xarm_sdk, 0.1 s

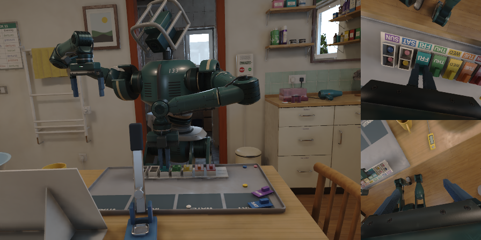R 351 -224 1111, 0 0 -100, 0 -100 0, 110. L 397 100 851, 0 0 -100, -23 97 0, 11. Base. Camera 1239 435 1191, -94 -30 -19, -29 95 -5
right.set_servo_cartesian([351.4, -223.8, 1111.4, -180.0, 0.0, 0.0])
right.set_gripper_position(850)
left.set_servo_cartesian([396.5, 99.5, 850.9, -180.0, 0.1, -166.5])
left.set_gripper_position(84)
base.move(0.0, 0.0, 0.0)

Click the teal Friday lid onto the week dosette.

right.set_servo_cartesian([351.4, -223.7, 1111.4, -180.0, 0.0, 0.0])
left.set_servo_cartesian([397.3, 100.1, 840.8, -179.7, -0.3, -166.4])
left.set_gripper_position(0)
base.move(-0.1, 0.1, 0.0)
